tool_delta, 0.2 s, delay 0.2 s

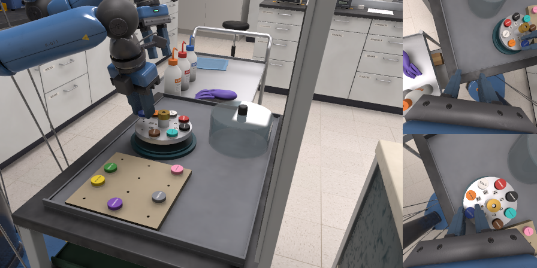R -115 331 679, 14 95 28, 88 1 -47, 23. L -102 259 899, 26 94 -23, -66 0 -75, 40. Base. Camera 417, 3 50 87, 100 -6 0

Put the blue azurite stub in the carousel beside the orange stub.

R499500507500500500494 L500500500 B500500500
